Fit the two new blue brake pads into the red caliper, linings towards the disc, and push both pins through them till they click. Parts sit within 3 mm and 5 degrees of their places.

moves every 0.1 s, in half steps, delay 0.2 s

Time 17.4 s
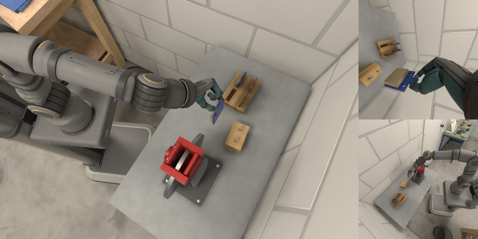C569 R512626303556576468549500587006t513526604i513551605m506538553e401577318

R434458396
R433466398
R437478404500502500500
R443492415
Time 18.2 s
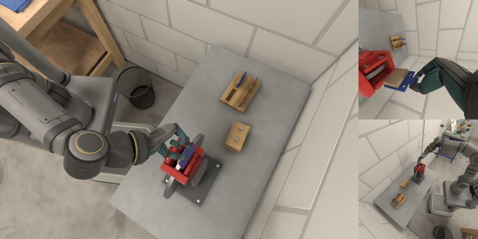C569 R492619274556576468551499586006t513526604i513551605m506538553e395576315

hold
hold
hold
hold
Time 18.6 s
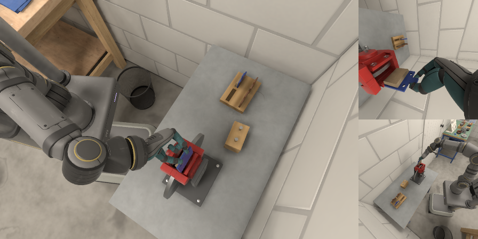C569 R492620273556576467551500586006t513526604i513551605m506538553e395576315

hold
hold
hold
R500504502502500500500
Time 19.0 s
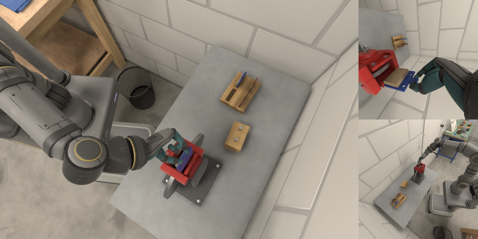C569 R492620273556576467551500586006t513526604i513551605m506538553e395576315

R500510506
R500518506
R500524502
R506526496
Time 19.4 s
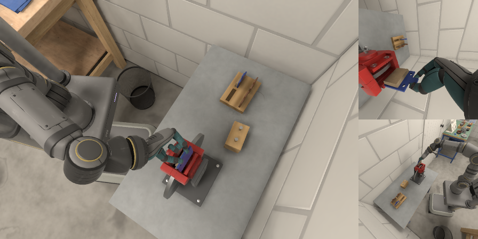C569 R492622274556577468551499586006t513526604i513551605m506538553e395576315

R513526491
R513526491
R508526494
R502528498
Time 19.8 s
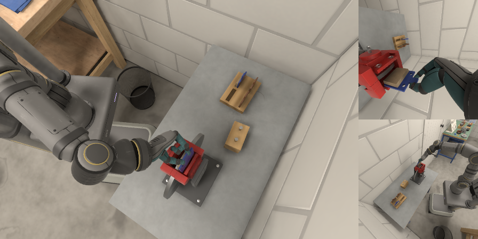C569 R493626273556577468551499586006t513526604i513551605m506538553e397577314

R500532500
R500536500
R500538500
R500532500
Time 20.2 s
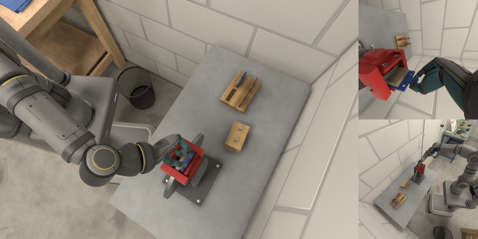C569 R493632272556577468551499586006t513526604i513551605m506538553e398577313

R498526500
R500518500
R500514502
hold
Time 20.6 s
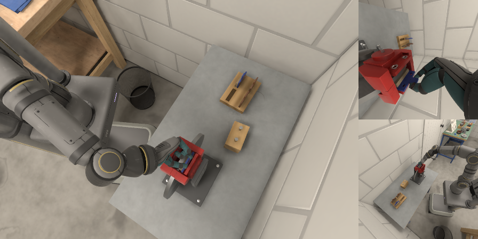C569 R493637273556576468551499586006t513526604i513551605m506538553e399577313

hold
hold
hold
hold
hold
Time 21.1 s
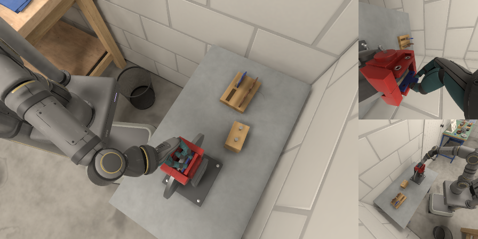C569 R493638273556577468551499586006t513526604i513551605m506538553e400577313

hold
Rt500513496
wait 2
Rt500507498i501493498
R502496500t501500500i500499500
R502494500t500499500i500501500
R502492500t500499500i500502500
R500484500t500498500i500502500
R502474502t500498500i500503500
R511460517t500493500i500507500m500500502
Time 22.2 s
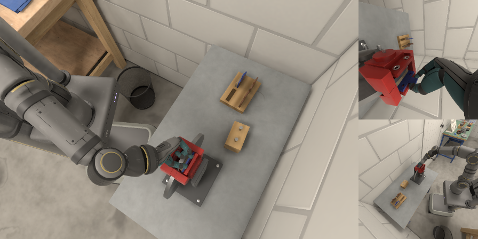C569 R493638273556577468551499586009t513523605i513552606m506538553e400577313

R524454535502498502500t500495500m500499506
R543476562504496504500t500497500m500498506
R555506587508494506500m500499506
R565534602508492508500m499500504
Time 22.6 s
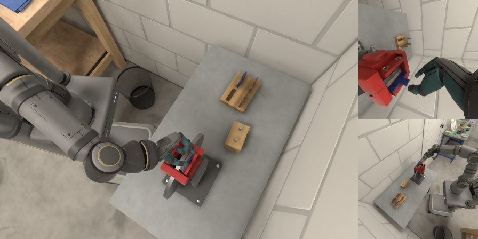C569 R496631277556577469550499586017t513518605i513559606m506537557e399577314

R566544606510490509500
R566548606508490508500
R564552604508492508500
R564552606506494506500m500500501
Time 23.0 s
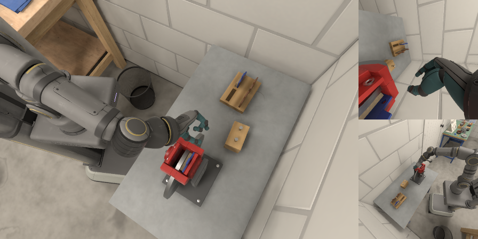C569 R507636294553581475546497589018t513518605i513560606m505536561e405579315

R562554606504498504500
R562554606502500502500e553524525
R560556605e555528529
R560556605500502500500
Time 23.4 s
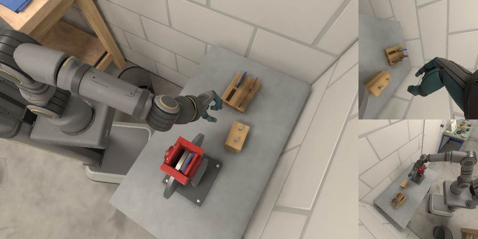C569 R518646312550584479544496590018t513518605i513560606m505536562e415583317

R558556605498504498500
R558558607498506498500
R558558605496508496500
R558560605494510494500
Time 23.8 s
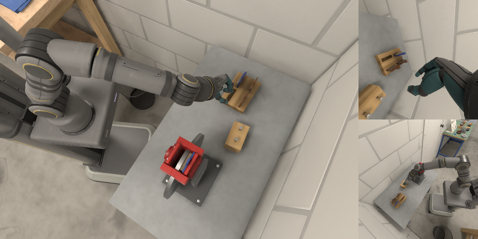C569 R529656331550584478545497589018t513518605i513560606m505536562e424589323

R556560605492512492500
R556564603491514489500
R555566601491514489500
R549566593491512489500
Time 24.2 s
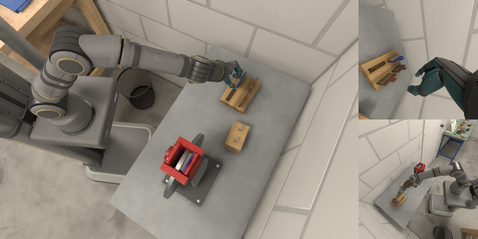C569 R539666349550582472550499586018t513518605i513560606m505536562e433598334

R542564580492510492500
R529554556
R518542533
R507524512
